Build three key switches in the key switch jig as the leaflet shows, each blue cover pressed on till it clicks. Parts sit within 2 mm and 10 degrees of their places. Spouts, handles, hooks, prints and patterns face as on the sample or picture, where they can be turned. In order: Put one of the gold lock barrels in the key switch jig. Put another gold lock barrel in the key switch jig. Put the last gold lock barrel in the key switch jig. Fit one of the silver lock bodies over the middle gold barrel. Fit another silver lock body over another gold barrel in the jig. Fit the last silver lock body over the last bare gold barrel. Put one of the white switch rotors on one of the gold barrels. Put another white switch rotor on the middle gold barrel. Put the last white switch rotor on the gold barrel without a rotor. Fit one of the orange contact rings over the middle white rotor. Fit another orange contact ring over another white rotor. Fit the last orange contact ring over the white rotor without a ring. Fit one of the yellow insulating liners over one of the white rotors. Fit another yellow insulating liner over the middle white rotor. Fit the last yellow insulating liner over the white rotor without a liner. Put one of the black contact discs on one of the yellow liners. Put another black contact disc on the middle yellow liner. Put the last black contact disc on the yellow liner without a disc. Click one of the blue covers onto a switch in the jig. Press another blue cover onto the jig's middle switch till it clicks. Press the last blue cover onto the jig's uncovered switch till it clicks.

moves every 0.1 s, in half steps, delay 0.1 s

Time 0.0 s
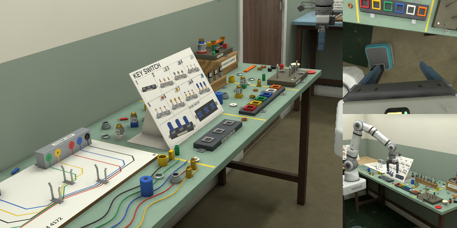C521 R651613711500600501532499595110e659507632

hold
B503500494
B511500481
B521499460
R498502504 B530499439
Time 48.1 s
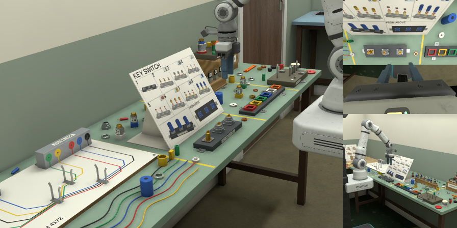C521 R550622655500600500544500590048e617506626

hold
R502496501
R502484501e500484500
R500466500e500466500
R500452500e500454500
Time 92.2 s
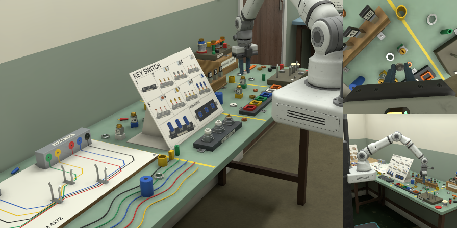C521 R580653766500600501590500544023e603532701

R463500364500480500500
R463500364498480499500
R463498364497478501500
R465498364497478501500
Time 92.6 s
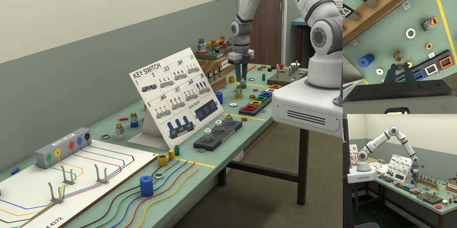C521 R573654739500600501583499556023e597520689

R465498364500480500500
R463500364498480499500
R463500364498478499500
R464500366498478499500
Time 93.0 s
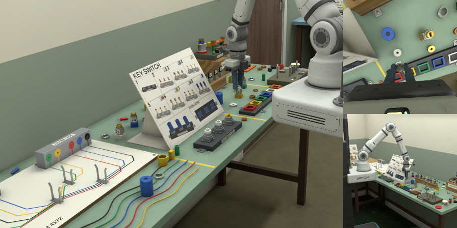C521 R565653711500600501573499568023e590512677

R464500366500480500500
R463500365499480502500
R463500365497480501500
R465500371498480499500
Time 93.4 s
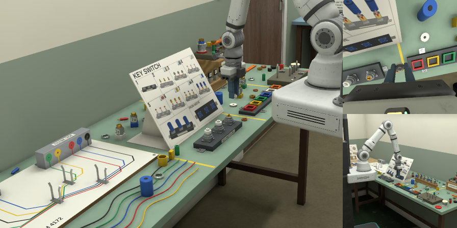C521 R558654684500600501563499578023e581508663

R469500386498482499500
R474502405500484500500
R482502434499490502500
R488500460497494501500
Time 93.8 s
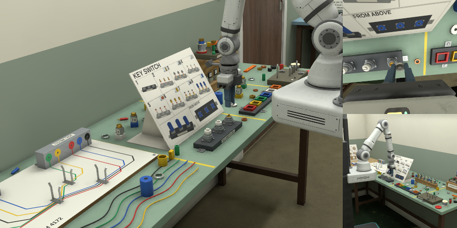C521 R552654660500600501552499585023e574506648

R492500482
R496500494500498500500
hold
hold
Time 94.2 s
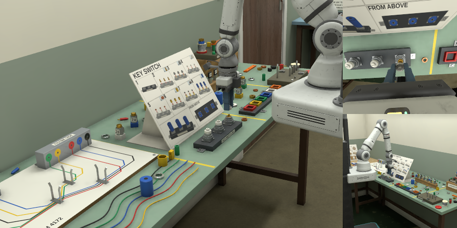C521 R550654655500600500550500587023e572506645

hold
R501508503
R501516503498498499500
R501522503
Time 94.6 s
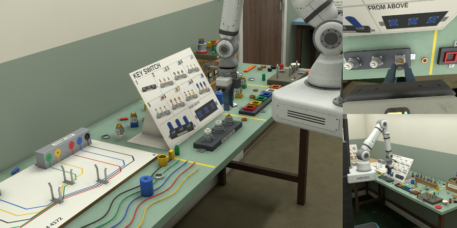C521 R550655655500600500549500587023e572506645

R499524502
R500524500
R500522500
R500514500
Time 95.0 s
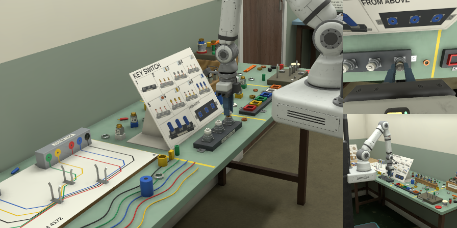C521 R550660655500600500549500587023e568510647

R502510501
R500504500
hold
hold
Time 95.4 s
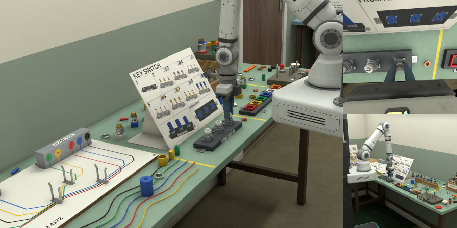C521 R550661655500600500549500587023e567512648

R500500500500500500512
hold
hold
hold
hold
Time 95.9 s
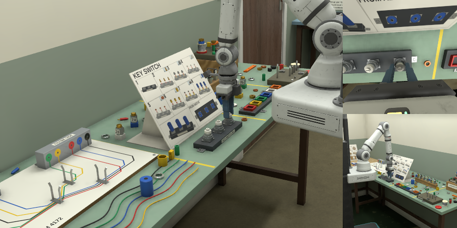C521 R550662655500600500549500587034e567512648

hold
R500492500
R500476500502500501500
R506462507502494501500
R517456516500486500500
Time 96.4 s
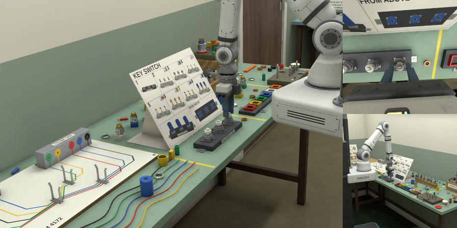C521 R550660655500600500549500587035e568510647

R533466535500472500500
R551486556500456500500
R563506567500446500500
R563518567498446499500
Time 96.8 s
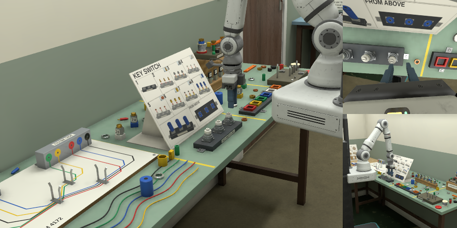C521 R556653662500600500532500595035e576505650

R551520554500456500500
R535514536500470500500
R520508519500482500500
hold
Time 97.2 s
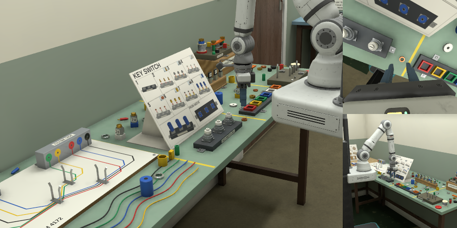C521 R567657673500600500502500600035e581507661

hold
R500500500
hold
R500502500
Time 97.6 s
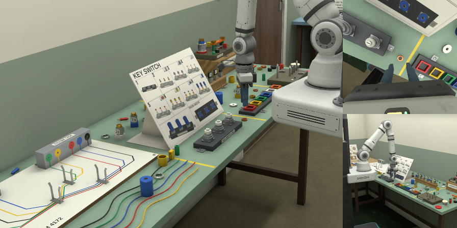C521 R567657674500600500498500600035e581507662

R497514501
R497532501
R499550502
R499558502
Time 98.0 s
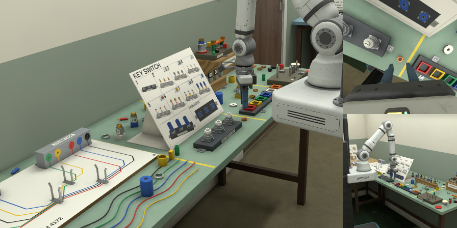C521 R567660674500600500498500600035e579510664

R500556500
R500548500
R500534500
R500520500
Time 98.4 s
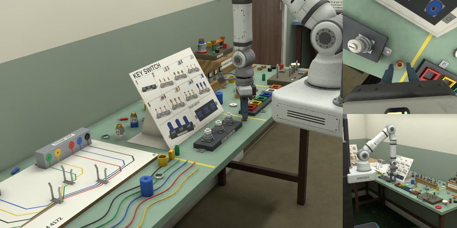C521 R567671674500600500498500600035e572520670

R500508500
hold
R500500500
R500500500500500500480
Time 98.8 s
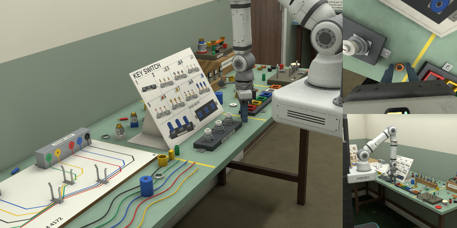C521 R567674675500600500498500600035e571523672

hold
hold
hold
hold
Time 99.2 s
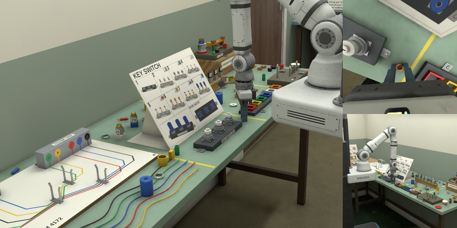C521 R567674675500600500498500600022e571523672

hold
R501500498500500500491
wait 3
R500486500
R500470500
R500442500
R498422499
